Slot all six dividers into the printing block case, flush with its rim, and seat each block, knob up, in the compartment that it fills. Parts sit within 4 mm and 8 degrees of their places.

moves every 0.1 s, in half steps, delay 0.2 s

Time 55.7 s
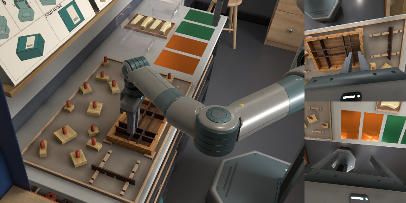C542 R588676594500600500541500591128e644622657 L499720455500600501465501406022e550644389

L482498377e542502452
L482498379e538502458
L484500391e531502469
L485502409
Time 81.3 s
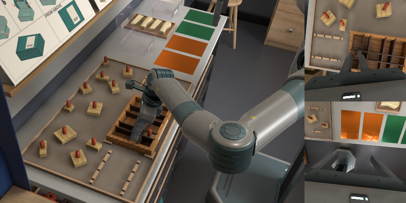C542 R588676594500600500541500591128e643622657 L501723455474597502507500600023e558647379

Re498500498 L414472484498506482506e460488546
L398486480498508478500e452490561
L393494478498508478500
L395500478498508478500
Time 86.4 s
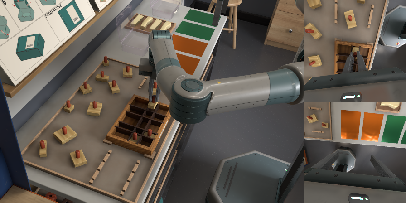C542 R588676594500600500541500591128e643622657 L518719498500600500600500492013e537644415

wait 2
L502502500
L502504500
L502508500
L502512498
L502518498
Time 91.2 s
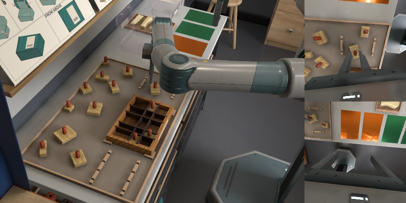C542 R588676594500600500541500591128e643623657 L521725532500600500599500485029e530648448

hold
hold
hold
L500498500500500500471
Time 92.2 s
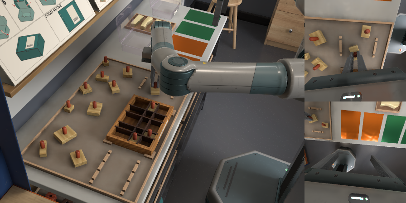C542 R588676594500600500541500591128e643623657 L521729533500600500599500485013e531650449

L499448490500494502500
L494428478500488500500e498460482
Re498498500 L481420450500472500500e502454458
L470426422500460500500e507458431
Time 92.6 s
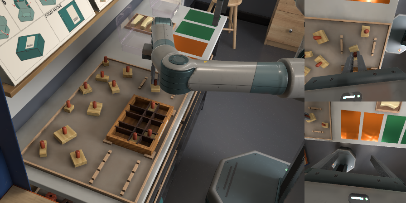C542 R588676594500600500541500591128e643623657 L520723532500600500599500487013e530648448

L460452395500450500500e512474412
L455472384500448500500
L450488376500446498500
L450496376500446498500
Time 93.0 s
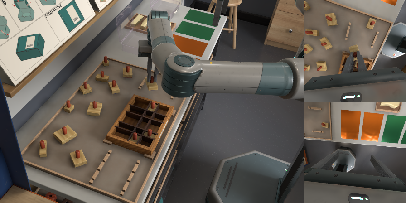C542 R588676594500600500541500591128e644623657 L515712518499600500599501512013e532640436

L450500376498446500500
L450498376498446500500e530500415
L452498376498448500500e531500421
L452498378500448500500e533500425
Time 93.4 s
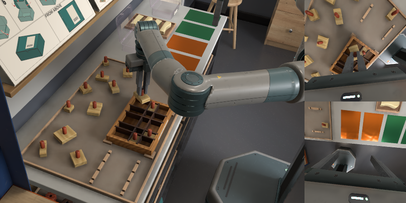C542 R588676594500600500541500591128e644622657 L505711496500600500590500544013e536641418

L452502378500448500500e532504433
L452508380500448502500e529506443
L458518396498452502500
L466532417498460502500
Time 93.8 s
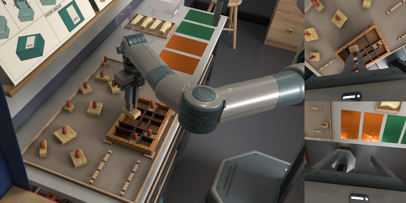C542 R588676594500600500541500591128e644622657 L496712473501600501570499571013e542641404

L481536448498474500500
L492530475
L499518494
hold
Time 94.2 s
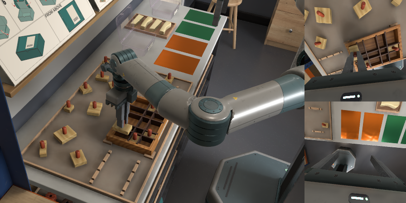C542 R588676594500600500541500591128e644622657 L490717460500600500553500585013e546643396

L502500502
hold
hold
hold
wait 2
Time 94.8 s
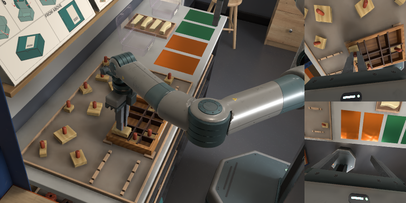C542 R588676594500600500541500591128e643622657 L489719459500600500552500585013e546644396

hold
hold
L502496502
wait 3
L504500502
L504502502500498500500
L504506502
L502510500
L502518500
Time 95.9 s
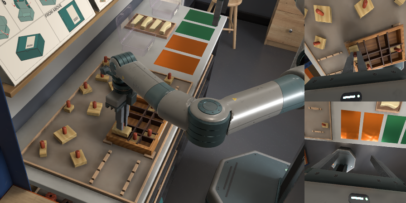C542 R588676594500600500541500591128e644622657 L490719460500600500552500585013e546644396

L502522500
L502526502
L502526502
L502520500
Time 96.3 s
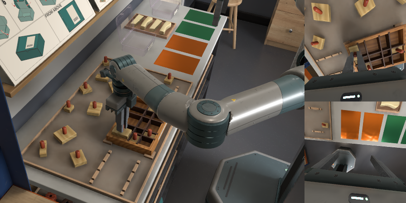C542 R588676594500600500541500591128e644622657 L490722460500600500551500586013e546646396

L502512500
hold
L502500500
hold
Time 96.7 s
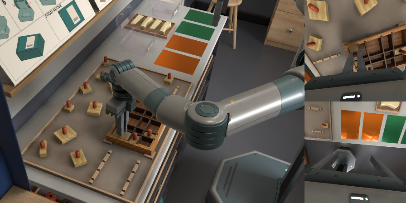C542 R588676594500600500541500591128e644622657 L490727460500600500551500586013e545647396

hold
hold
L502498500500500500510
hold
hold
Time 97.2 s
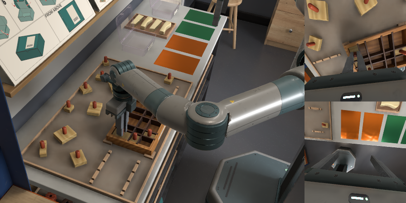C542 R588676594500600500541500591128e644622657 L490727460500600500551500586014e545648396

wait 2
L502488500
L502476500
L493456495502500502500
L483444486502498504500e504478496
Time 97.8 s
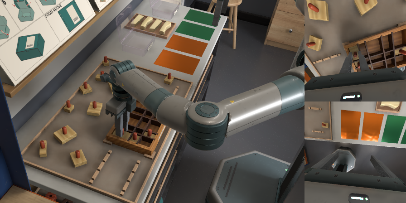C542 R588676594500600500541500591128e644622657 L490727460500600500551500586023e546648396

L456452464505496510500e507480489
L430472444507492513505e507490487
L411490430510490517500e509502485
L402494425510490519500
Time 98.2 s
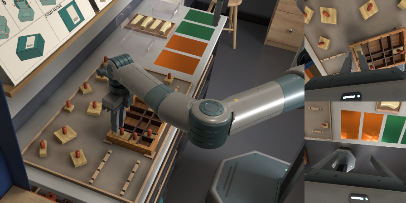C542 R588676594500600500541500591128e643622657 L484718456497600502550500586025e547644395

L402496425508490521500
L405498427508490521500
L415504434506492518500
L430510444506492516500
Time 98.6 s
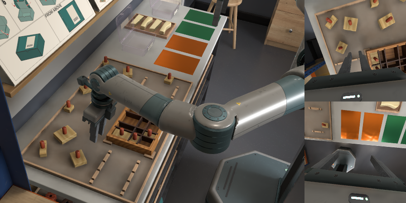C542 R588676594500600500541500591128e644622657 L467717443486599508545499589028e548645392

L452514464503494512500
L474518480
L489510493
L500504498500500502500
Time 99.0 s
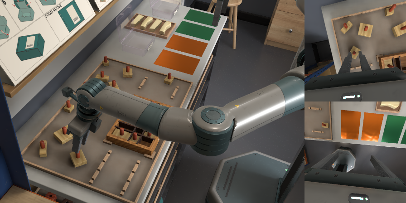C542 R588676594500600500541500591128e644622657 L455720433478597510541499591028e548647392

L502498502500500502500
hold
hold
hold
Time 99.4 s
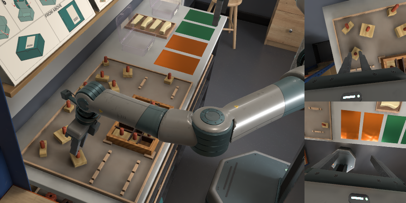C542 R588676594500600500541500591128e644622657 L454721433477597510540500591028e548648392

hold
L502508500
L502520502
L502530502
L502530502e497508508
L504522500
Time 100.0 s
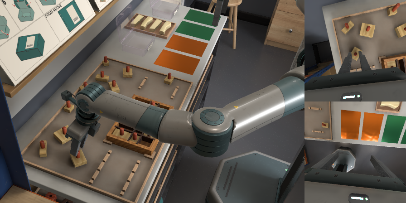C542 R588676594500600500541500591128e643622657 L454723433476597510540500591028e548649393

L502512500
hold
hold
hold
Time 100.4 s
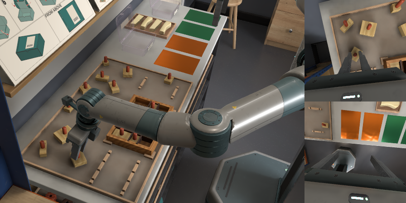C542 R588676594500600500541500591128e643622657 L454728433476597510540500591028e548650393

L504496502500500500471
hold
hold
hold
L502494500
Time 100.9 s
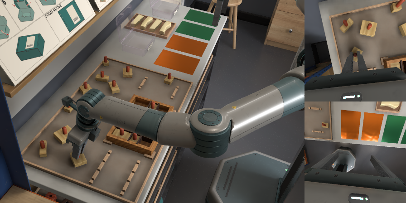C542 R588676594500600500541500591128e643622657 L454728433477597511540500591014e548650393

L502486500
L502474502
L502450502
L506428503
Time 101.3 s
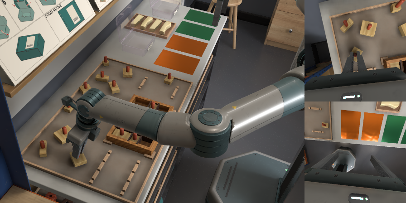C542 R588676594500600500541500591128e644622657 L454727433477597511540500591013e548650393

L521408512500510500500
L540406522500522500500
L568430540500530500500e525474467
L592464554500536500500e529482463
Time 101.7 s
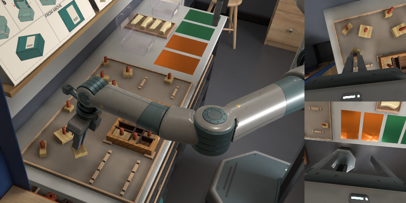C542 R588676594500600500541500591128e643622657 L455717434477597511542500591013e549646391

L606490562500538500500
L611498566500538498500
L611498566500538498500
L611498566502538498500
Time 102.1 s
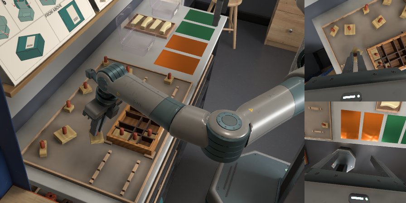C542 R588676594500600500541500591128e644622657 L471708443478596516562501579013e554643384

L613500566502540498500
L613500566502540498500
L611500568500540498500
L611500568500538498500
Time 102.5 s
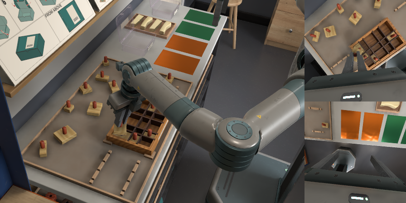C542 R588676594500600500541500591128e643622657 L491708455483596520579501562013e559643378

L611502568500538498500e498498504
L604508562502536498500e495500507
L581528548502530498500e493506507
L553548531502520498500e493514509
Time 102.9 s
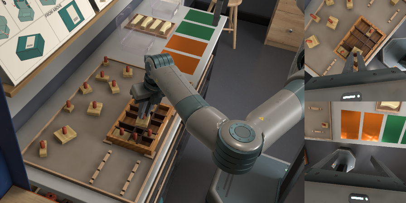C542 R588676594500600500541500591128e643622657 L510708466488597523591501542013e560644377

L526550516500512498500
L511540505500504500500
L504520502
hold
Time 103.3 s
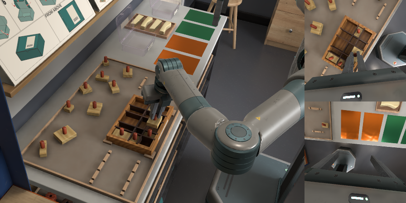C542 R588676594500600500541500591128e643622657 L519716471492597524595500530013e560645378

L502500500
hold
hold
hold
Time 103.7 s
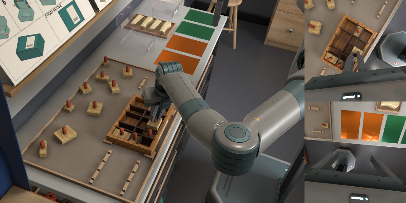C542 R588676594500600500541500591128e643622657 L519718471492597525595500530013e560646378

hold
L502498500
L500502500
L500508500
L502512500
L502518500
L502522500
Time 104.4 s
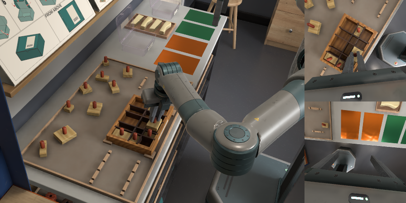C542 R588676594500600500541500591128e643622657 L519719471492597525595500530013e560646378

L502526500
L502528500
L502520500
L502512502
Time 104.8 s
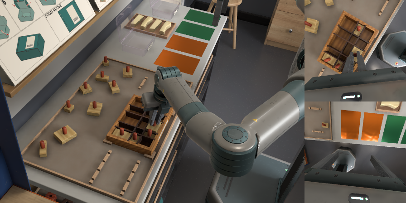C542 R588676594500600500541500591128e643622657 L519724471492597525595500530013e559648378

L502504500
hold
hold
L502500500500500500510
hold
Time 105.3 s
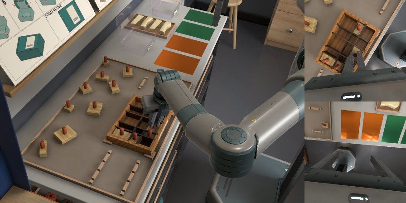C542 R588676594500600500541500591128e643622657 L519726471492597525595500530013e559649378

hold
hold
L502492502
L502482500
L505462506
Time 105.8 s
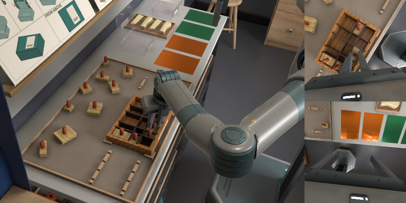C542 R588676594500600500541500591128e643622657 L519727471492597525595500530023e559649378

L505442514498498500500
L512440541496496498500
L520456578494492497500e440478568
L527478610492488497506
